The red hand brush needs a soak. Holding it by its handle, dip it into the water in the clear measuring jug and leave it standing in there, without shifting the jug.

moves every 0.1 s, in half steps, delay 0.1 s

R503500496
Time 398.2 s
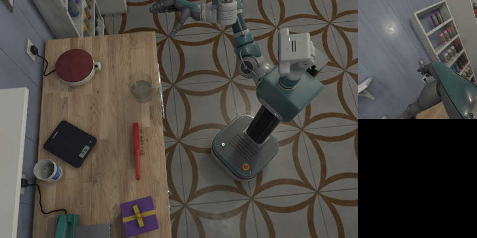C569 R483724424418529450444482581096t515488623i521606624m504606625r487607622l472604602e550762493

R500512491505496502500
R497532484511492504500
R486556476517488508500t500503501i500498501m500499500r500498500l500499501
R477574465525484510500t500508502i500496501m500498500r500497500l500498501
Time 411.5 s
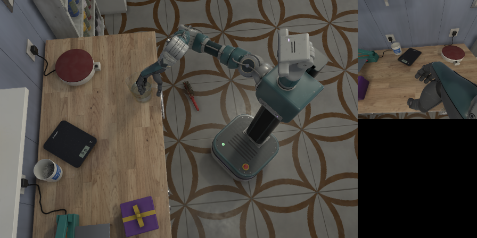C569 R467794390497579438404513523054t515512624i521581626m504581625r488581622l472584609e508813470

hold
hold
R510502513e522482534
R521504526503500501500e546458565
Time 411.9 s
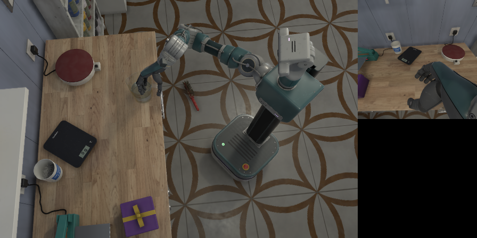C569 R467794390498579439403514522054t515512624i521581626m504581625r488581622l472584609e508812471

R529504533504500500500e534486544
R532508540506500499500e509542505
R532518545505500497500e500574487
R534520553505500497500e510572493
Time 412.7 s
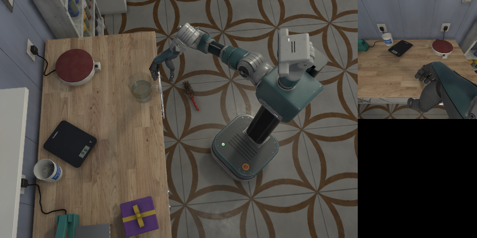C569 R481802413500583445403514522054t515512624i521581626m504581625r488581622l472584609e517825478

R546546575510498498500e576548544
R547552577509498500500e590556542
R545560578509496500500e600564535
R545566578509494500500e614562531
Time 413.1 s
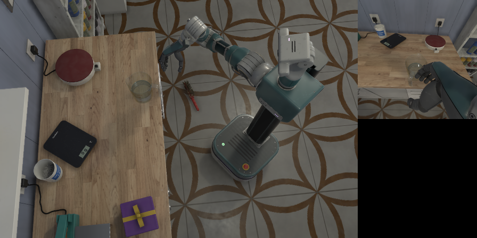C569 R490813429501586450403513521054t515512624i521581626m504581625r488581622l472584609e532836487

R541572573509494500500e630554527
R538576571507494501500e644542525
R533580566508492503500e655528520
R532584563508492503500e657518510
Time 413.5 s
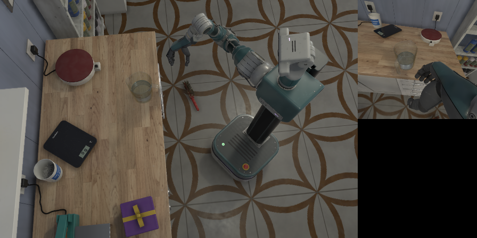C569 R498828445503589454402512517054t515512624i521581626m504581625r488581622l472584609e558847493

R528586560506492504500e635524487
R526590556504490505500e612540465
R523594553504490505500
R521596550507488506500
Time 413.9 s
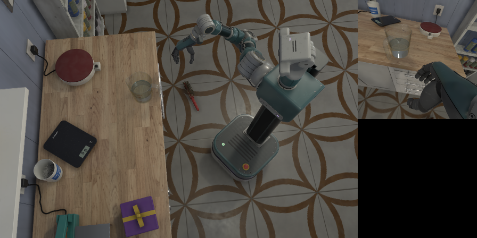C569 R504847458503590457401508510054t515512624i521581626m504581625r488581622l472584609e587853491

R520596548507488506500
R519596546505488506500
R519596546505486506500
R519596546508484507500
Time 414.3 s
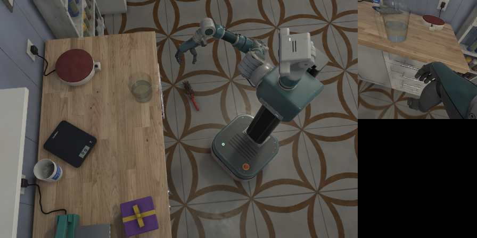C569 R508867468503592461400504502054t515512624i521581626m504581625r488581622l472584609e602860480

R520596548508484507500
R522596547510486507500
R525594548511486508500
R526592550512484507500
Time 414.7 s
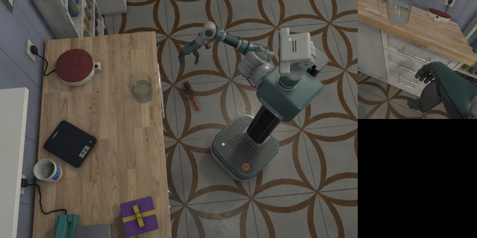C569 R512885477503594465400500492054t515512624i521581626m504581625r488581622l472584609e609863473

R527590553514484507500
R530590554516484506500
R531588556516482506500
R532584558519482507500
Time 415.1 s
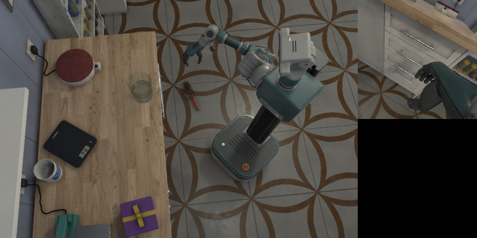C569 R519908491501597475402496479054t515512624i521581626m504581625r488581622l472584609e612864470

R531578556520484506500
R532574554520486506500
R528562546520488504500
R522548538517490503500
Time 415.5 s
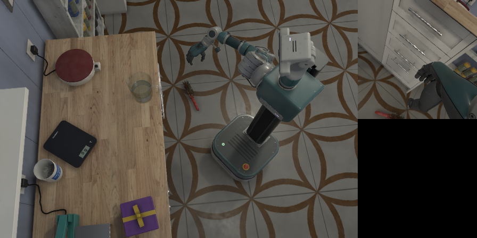C569 R524922502499599486405495469054t515512624i521581626m504581625r488581622l472584609e611865470

R514530524
R507514510504498500500
hold
hold
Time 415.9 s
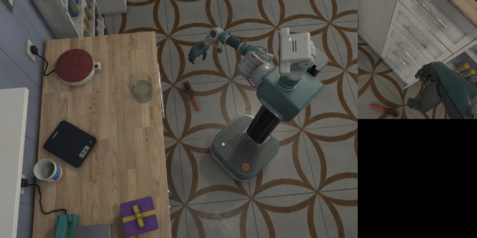C569 R528930508498600493407496464054t515512624i521581626m504581625r488581622l472584609e609865470

hold
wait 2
R496498495e492506497
hold
hold
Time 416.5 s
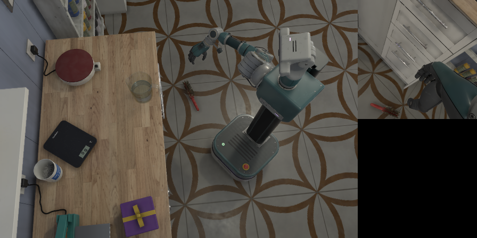C569 R527930508498600493407496464054t515512624i521581626m504581625r488581622l472584609e609866470

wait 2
R499504498
R499510498e496512502
R499518498e498522501
R501524497e498530501
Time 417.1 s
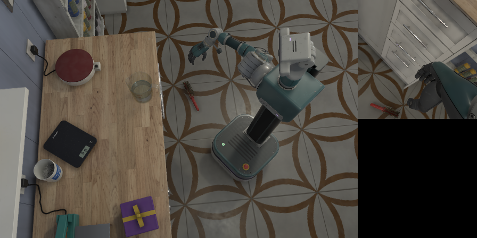C569 R527930508498600493407496464054t515512624i521581626m504581625r488581622l472584609e609867469

R501530497e498532501
R499538498e498538501
R499544498e496544502
R499548498e496546502
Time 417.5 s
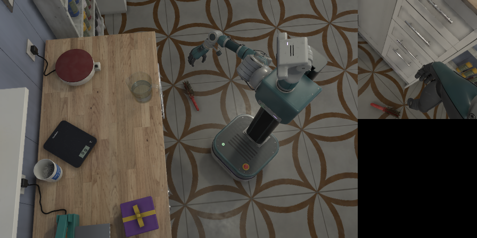C569 R527938508498600493407496464054t515512624i521581626m504581625r488581622l472584609e609874469

R501554497e496548500
R501550497e496546500
R499546498e496544500
R499542498e496542502
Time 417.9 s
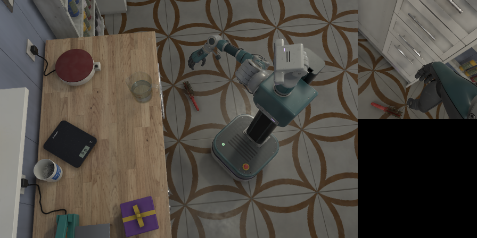C569 R527949507498600493407496464054t515512624i521581626m504581625r488581622l472584609e608884469

R499542498e498542501
R499538498e498542501
R501538497e498542501
R501538497e498542501
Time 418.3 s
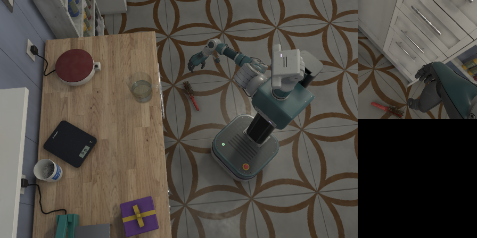C569 R527958508498600493407496464054t515512624i521581626m504581625r488581622l472584609e608893469

R499542498e498542501
R499542498e497542504
R499544498e496544502
R500542500e498544501
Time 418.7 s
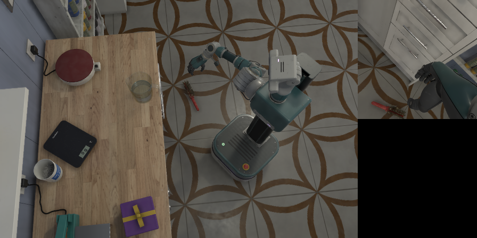C569 R527966507498600493407496464054t515512624i521581626m504581625r488581622l472584609e608901469

R499544498e498544501
R501542497e498544501
R501540497e498544501
R499542498e498544501
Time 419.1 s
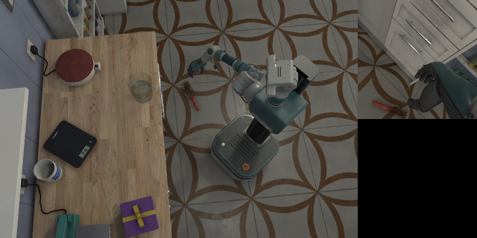C569 R527976507498600493407496464054t515512624i521581626m504581625r488581622l472584609e608911469

R500544500e498544501
R500542500e498544501
R499542498e498544501
R499542498e498544501
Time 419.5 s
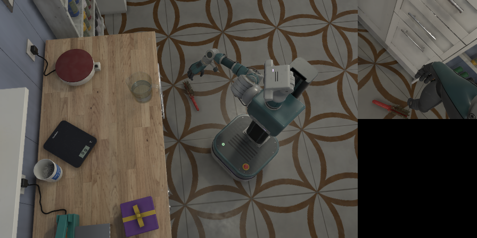C569 R527984508498600493407496464054t515512624i521581626m504581625r488581622l472584609e608920469

R501544497e498544501
R501542497e498544501
R499544498e498544501
R500544500e498544501
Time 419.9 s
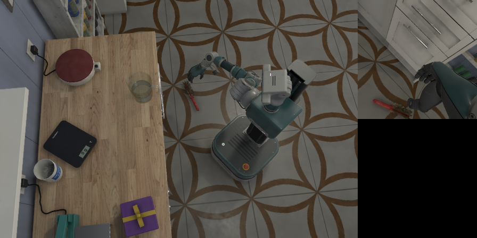C569 R527994507498600493407496464054t515512624i521581626m504581625r488581622l472584609e608929469

R500542500e498544501
R499540498e498544501
R499544498e498544501
R501544497e498544501
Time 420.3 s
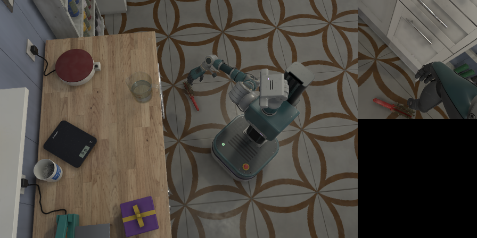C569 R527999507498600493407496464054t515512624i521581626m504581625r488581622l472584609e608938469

R502542499e498544501
R500542500e498544501
R500542500e498544501
R499542498e498544501
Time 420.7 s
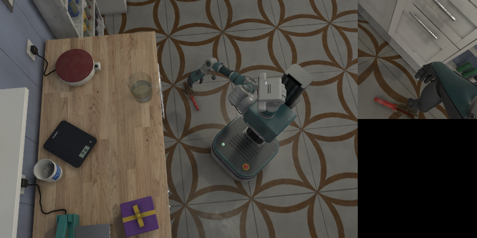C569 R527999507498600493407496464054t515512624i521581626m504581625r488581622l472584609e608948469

R499542498e498544501
R499542498e498544501
R500540500e498544501
R500536500e501542502
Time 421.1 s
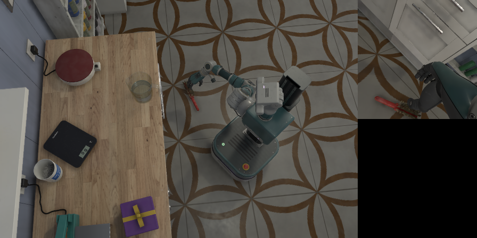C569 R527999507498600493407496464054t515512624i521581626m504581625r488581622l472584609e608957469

R499530498e503540501
R501524497e503530501
R502518499e500520500
R500510500e498510501
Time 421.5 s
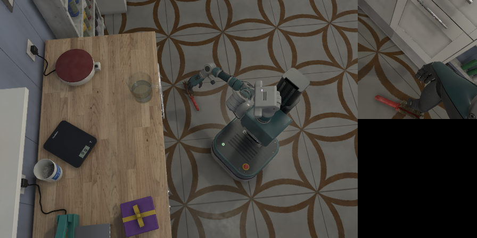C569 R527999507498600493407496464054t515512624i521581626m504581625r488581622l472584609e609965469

hold
hold
hold
R499504498
R499514498e497514499
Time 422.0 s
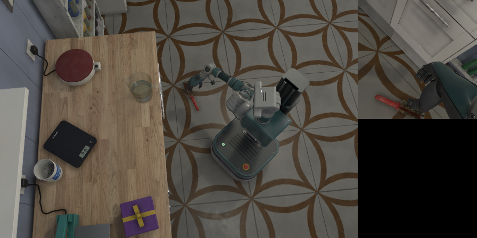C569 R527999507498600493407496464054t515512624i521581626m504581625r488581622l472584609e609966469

R500526500e497528499
R502538499e500540500
R500546500e498544501
R499554498e496548500
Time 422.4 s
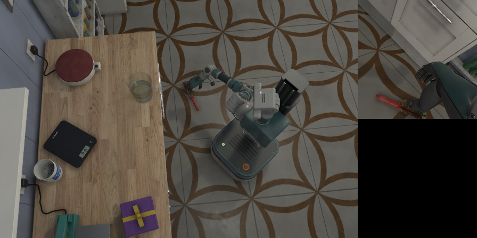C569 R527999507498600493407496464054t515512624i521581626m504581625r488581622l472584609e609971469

R499552498e495548498
R499548498e497546499
R500542500e500544500
R500542500e500544500
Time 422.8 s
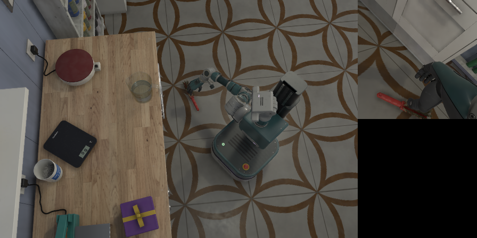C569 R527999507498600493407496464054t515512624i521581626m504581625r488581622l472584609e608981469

R502542499e500544500
R502544499e500544500
R500544500e498544501
R500542500e498544501
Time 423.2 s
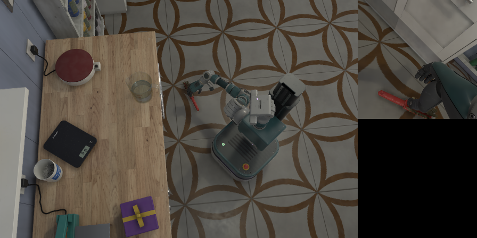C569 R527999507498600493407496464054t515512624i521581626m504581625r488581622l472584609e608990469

R499542498e497544499
R499542498e500542500
R500540500e500542500
R500540500e500544500
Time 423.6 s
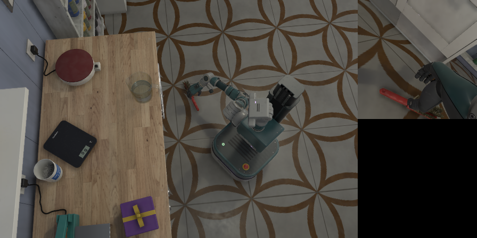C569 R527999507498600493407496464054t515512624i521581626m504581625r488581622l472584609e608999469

R500542500e500544500
R499538498e500544500
R500528500e503538501
R500516500e503524501
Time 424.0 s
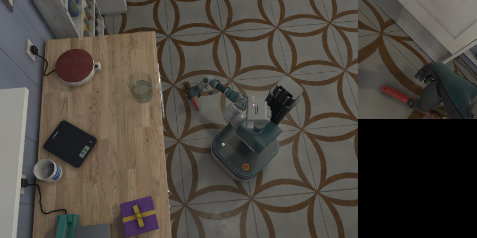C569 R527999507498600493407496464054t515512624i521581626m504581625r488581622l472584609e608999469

hold
hold
hold
hold
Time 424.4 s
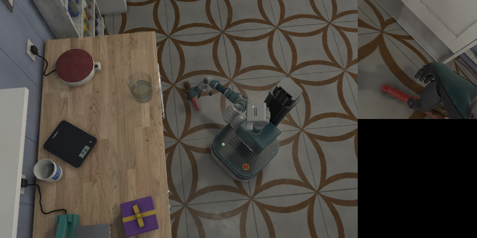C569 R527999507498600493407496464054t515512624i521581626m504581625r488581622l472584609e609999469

R505520491500498500500
R511540486t500502500r500499500l500499500
R514556482500496500500i500499500m500499500
R513560485t500503500i500497500m500497500r500498500l500498500
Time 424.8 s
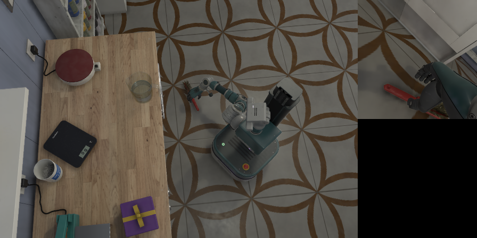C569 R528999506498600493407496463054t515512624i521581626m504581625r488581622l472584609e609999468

R508564489t500504500i499498500m500499500l500498500
R506562493500498500500t500502500i500498500m500498500r500498500
R501550497t500503500i500498500r500498500l500498500
R501536497t500507499i500495499m500497499
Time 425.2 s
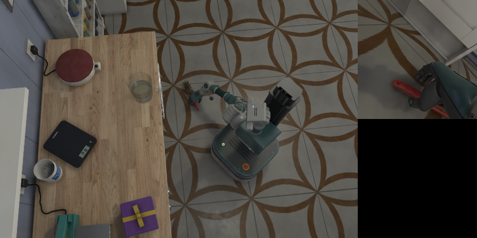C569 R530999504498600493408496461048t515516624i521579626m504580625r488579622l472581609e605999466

R500518500t500501500i500499500m500499500
Rt500498500m500499500
hold
hold
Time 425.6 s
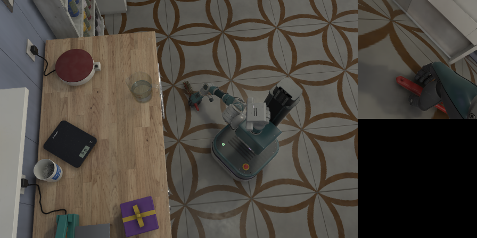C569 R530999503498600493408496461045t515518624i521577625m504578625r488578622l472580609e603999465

hold
hold
R501500502
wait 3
R500500500
R500502500
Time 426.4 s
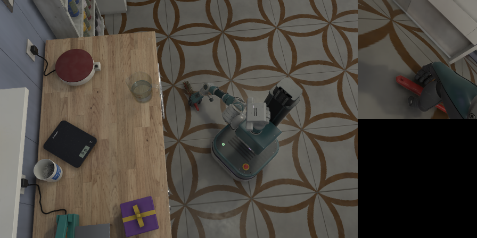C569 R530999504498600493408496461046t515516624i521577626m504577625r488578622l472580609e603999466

R500504500
R500504500
R500504500
R500498500
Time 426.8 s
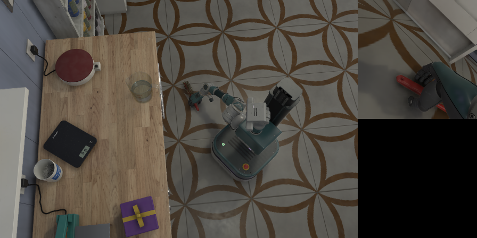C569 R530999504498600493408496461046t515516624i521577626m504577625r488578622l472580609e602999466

hold
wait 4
Rt500501500i500499500m500499500r500499500
R499500498t500505500i500495500m500495500r500495500l500496500
hold
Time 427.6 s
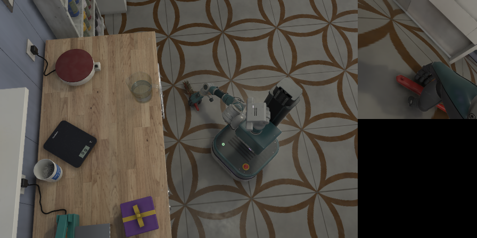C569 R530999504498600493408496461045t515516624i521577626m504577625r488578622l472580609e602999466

Ri500495500m500495500r500495500l500496500
Rt500503500i500495500m500496500r500495500l500496500
Rt500503500i500495500m500496500r500495500l500495500
Rt500503500i500494500m500496500r500495500l500495500
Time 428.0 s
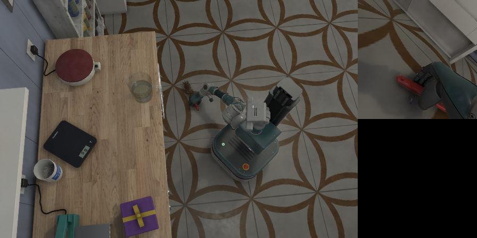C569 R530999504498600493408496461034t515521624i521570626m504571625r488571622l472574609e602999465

Rt500504500i500494500m500496500r500495500l501495500
Rt500504500i500494500m500496500r500495500l501495500
Rt500504500i500494500m500496500r500495500l500495500
Rt500504500i500494500m500496500r500495500l500495500
